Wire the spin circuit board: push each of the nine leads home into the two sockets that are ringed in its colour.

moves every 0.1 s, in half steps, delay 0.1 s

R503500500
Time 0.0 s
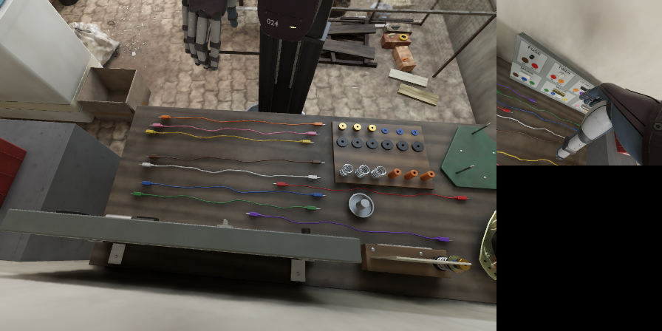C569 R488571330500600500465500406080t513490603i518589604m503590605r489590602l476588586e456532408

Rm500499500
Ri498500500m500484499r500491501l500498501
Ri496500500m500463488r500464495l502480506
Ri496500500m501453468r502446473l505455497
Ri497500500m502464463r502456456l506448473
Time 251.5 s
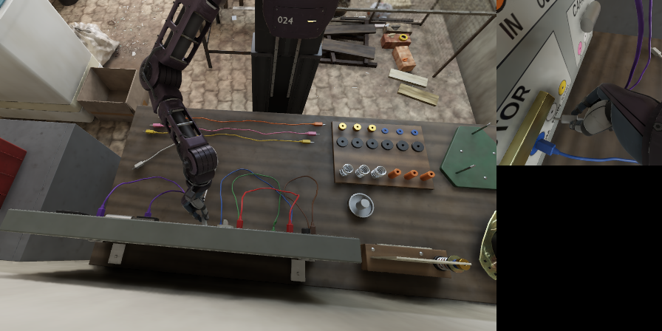C569 R463668273536571440414550507001t511528605i517546606m506538553r491536547l481535543e439621358

hold
R504498499497508500500
R504496496496516501500
R503498494496512501500t506514495
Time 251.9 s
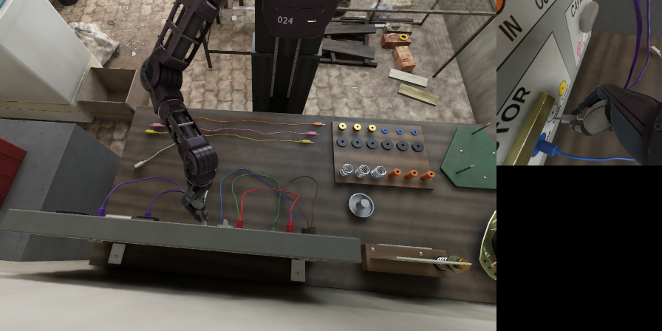C569 R463668272533570437414550511001t511528605i517546606m506538553r491536547l481535543e441622357

R503498494499506501500
R502498496
R500498494
R500498492
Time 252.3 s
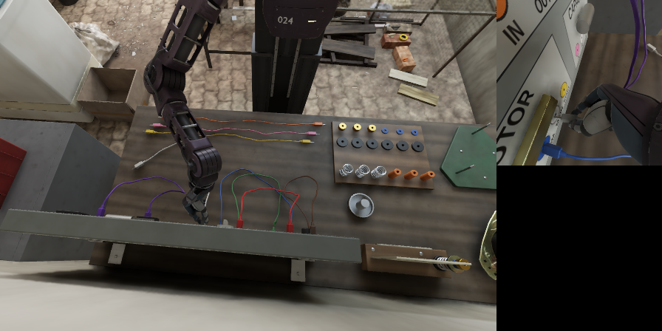C569 R463668271530570435414550514001t512528605i517546606m506538553r491536547l481535543e442622356

R502498487t505516495i499483493
R504498483t506518494i500480492
R505498482t508519493i500478490
Rt511520492i500475487
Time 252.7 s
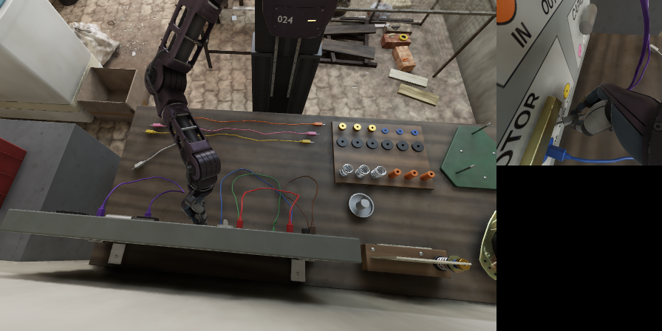C569 R463667268531570435414550513000t506531603i515547607m506538553r491536547l481535543e443622355

R502498493t515522490i504473486
Rt517526488
hold
R502500496500500500500
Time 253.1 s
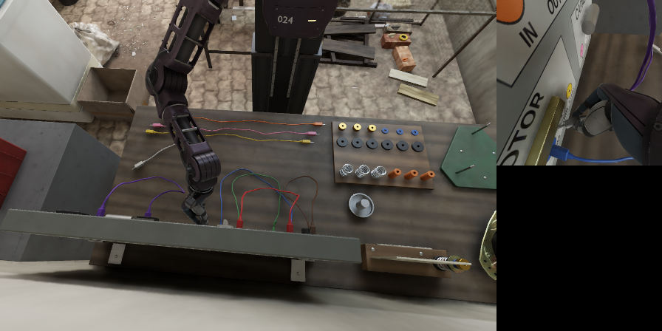C569 R463667268531570435414550513000t505530603i514545606m506538553r491536547l481535543e443622354

R500500497t518529486i506471484
R499498499i506471483
R496496498t519530485
R496498493i506471483
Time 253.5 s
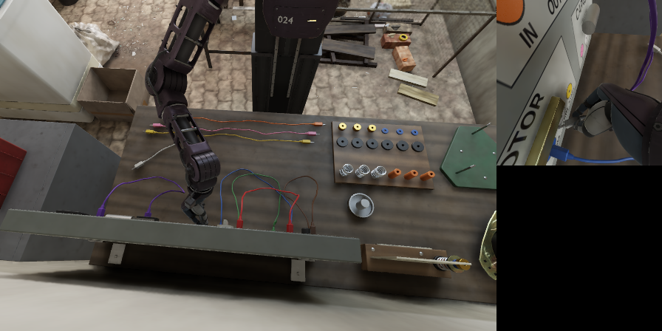C569 R462667268531570436414550513000t505530603i514545606m506538553r491536547l481535543e443622354

R499498490
hold
Rt522530485
R503500494
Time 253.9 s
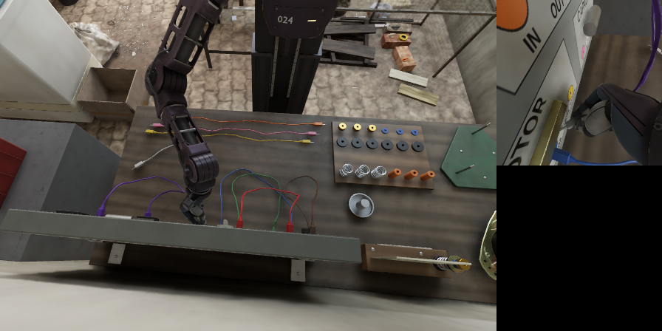C569 R462667267531570436414550513000t503532603i515544606m506538553r491536547l481535543e443621354

hold
hold
hold
R504500504t522527487i505475486
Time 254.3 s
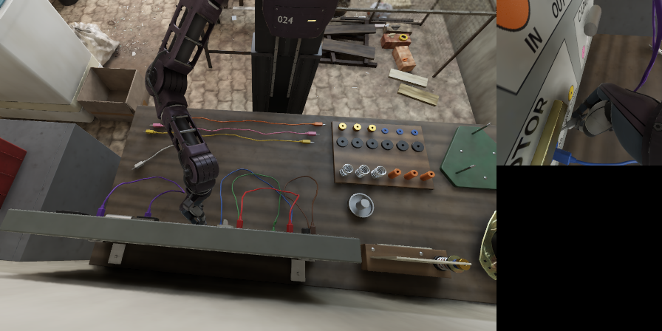C569 R462667267531570436414550513000t502532602i515543605m506538553r491536547l481535543e443621354

R504500513t521523490i504478489
R504500516t519518494i503482492
R502498517t515510498i501489496
Rt512508499i501490497
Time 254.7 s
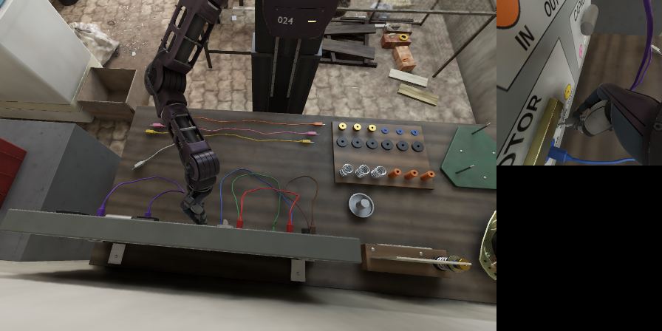C569 R462667270531570435414550513001t508529604i513547606m506538553r491536547l481535543e442622356

Rr500500501
Rt505510497m500499501l501500501
Rt503511497i501490497l501499501
Rm500499502r500499501
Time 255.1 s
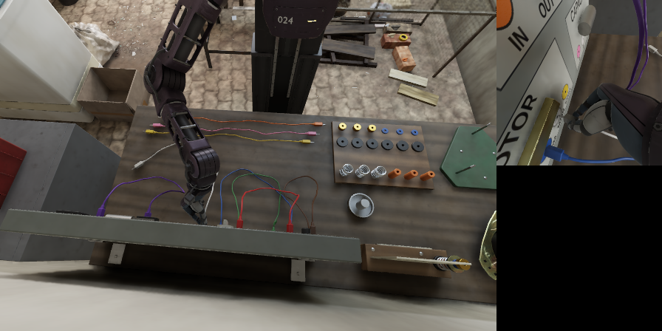C569 R462667270531570436414550513002t513527605i513546606m506537553r491536548l482535543e442622356

Ri501491497
R503500503t502511497l500500501
R502500514e488494508
R503500530500498500500i501493498r500500501
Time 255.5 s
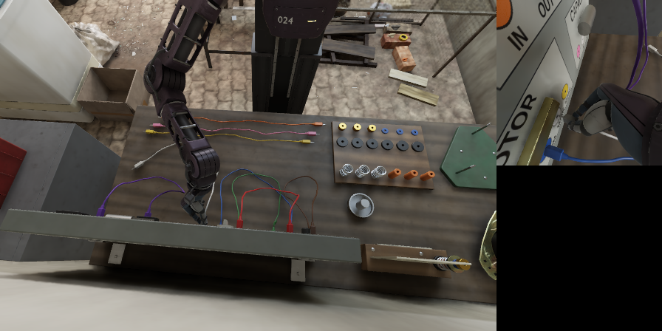C569 R462667271531570436414550513002t513526606i514545606m506537555r491535548l482534544e441622357

R506498557498492504500
R508498580498486510500
R508498580496472517500t501513496i501492497
R507500567495460524500t501514496i502490497r500500499
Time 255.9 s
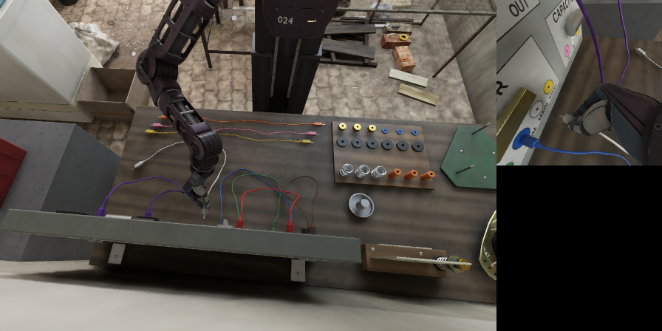C569 R463667285533571438410544502002t513526605i514546606m506537555r491535549l482534544e433621367

R505502553493454528500t501516495i502489496m500500499l500500499e460472542
R505502544493452528500t501514496i501490497m500501499r500501498
R505504538493452528500t502512497i501491497r500501499
R504508529493454528500t502510497l501500500
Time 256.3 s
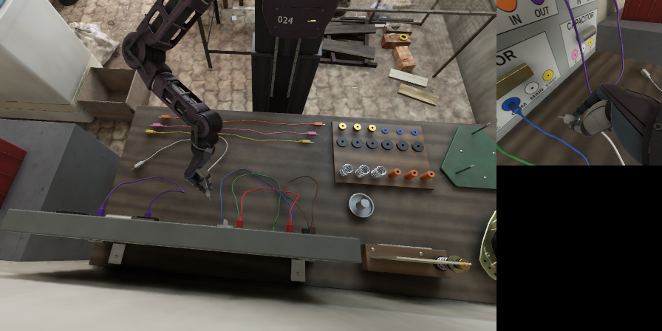C569 R464668296538576447408524468002t511527605i513546606m506538554r491536548l481534544e426615376

R501514499493456528500m500500501r500500501l501500501
R498522472492456527500t502511497i501492497r500499501
R499530463493462522500i501493498m500499501
R499534469496472517500t502514496i501492497
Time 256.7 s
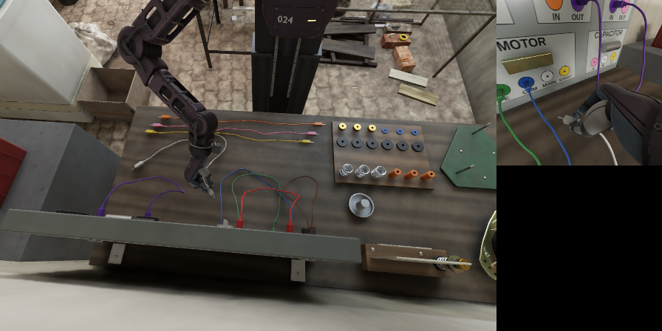C569 R464673293538580455420504440003t511525605i514545606m506538555r491535549l482534544e426615376

R499530482498484510500t503516496i502491497r500500499
R502522493498492504500t503516495i502488496m500500499r500501499l500500499
R501512499t503513496i502488496m500501498r500501498
R501504501t502509498i501490497m500501499r500500499
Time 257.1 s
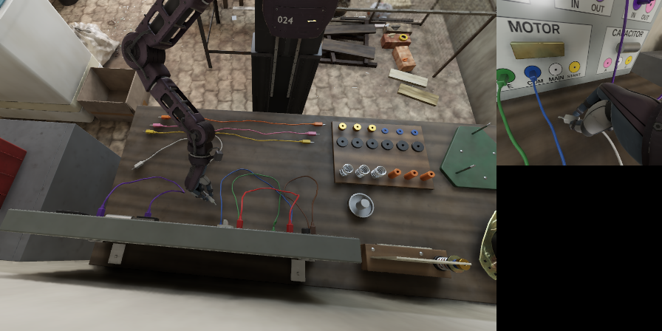C569 R464678290538582457425500433001t511528605i514546606m506537554r491536548l482534544e427617375

Rr500500501
Rm500499501l500500501
Rt503512497i501493498r500500501
hold
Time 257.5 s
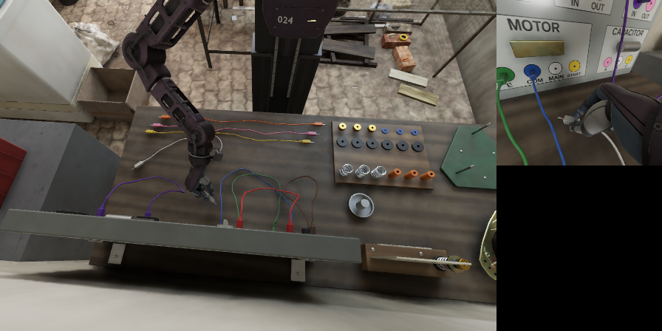C569 R464678290538582457425500434002t510526605i514545606m506537554r492536549l482534544e427617375

R501502501
R500506500
R501508499
R503506500
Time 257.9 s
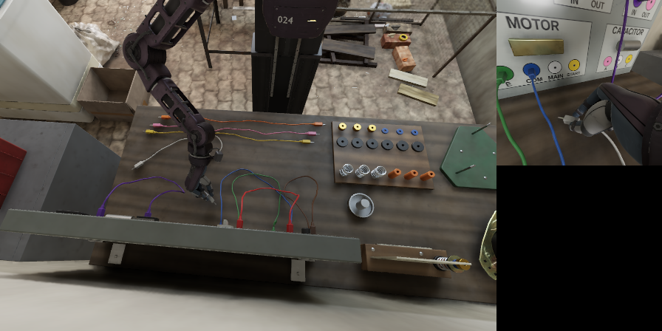C569 R464679290538582457425500434002t511526605i514546606m506537554r492536549l482534544e428617375

R503504500t501506499i500496499e499498496
R503500500t500499500i500501500
R501494501t500498500i500502500
R501492501t500496500i499504500
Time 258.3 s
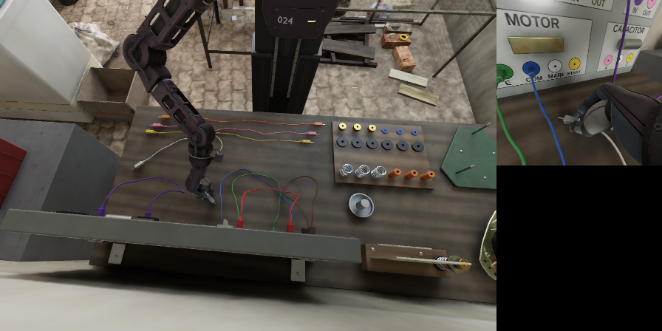C569 R464679290538582457425500434004t510524606i514546606m506537554r492536549l482534544e428617374

R501484501t501492499i499514499m500500502r500500501l500500501
R503472500t502493499i499515498m500500505r500500503l500500502
R501468499t502498499i499509498r500498505l501499504
R501472499t502504499i500502499m499500504
